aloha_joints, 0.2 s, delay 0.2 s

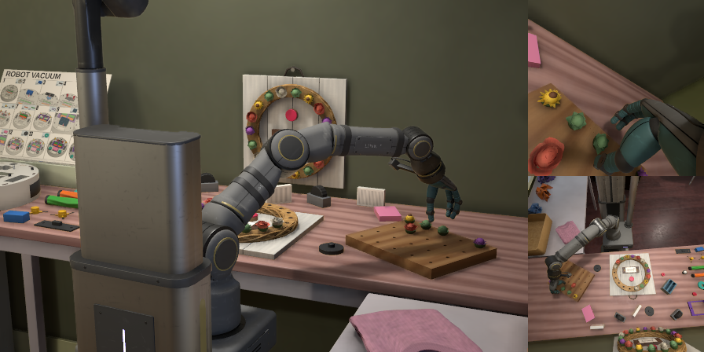R joints 16 48 -40 56 39 49 -19, 573 -347 852, -1 0 -100, 83 -55 -1, 50, tips 12 8 104, 20 71 105, 6 70 106. Torso joints 365. Base. Camera -1119 -681 1381, 88 41 -25, 43 -90 0
[0.275, 0.836, -0.691, 0.978, 0.689, 0.854, -0.330, 0.61, 0.012, 0.008, 0.104, 0.020, 0.071, 0.105, 0.006, 0.070, 0.106, 0.365, 0.000, 0.000, 0.000]

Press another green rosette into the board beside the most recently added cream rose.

[0.280, 0.869, -0.695, 0.967, 0.688, 0.829, -0.296, 0.62, 0.012, 0.007, 0.104, 0.020, 0.071, 0.105, 0.006, 0.070, 0.106, 0.365, 0.000, 0.000, 0.000]
